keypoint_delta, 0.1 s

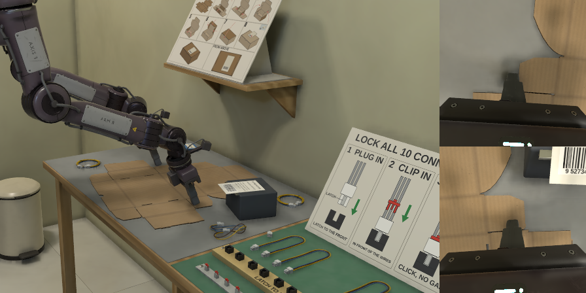R -56 633 1483, 32 94 15, 43 0 -90, 0. L -199 635 1816, 31 94 15, 43 0 -90, 0. Base. Camera 1452, 1 30 95, 100 -3 0

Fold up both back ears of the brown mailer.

R500508500497501500497501500 L505500497502500496498500504
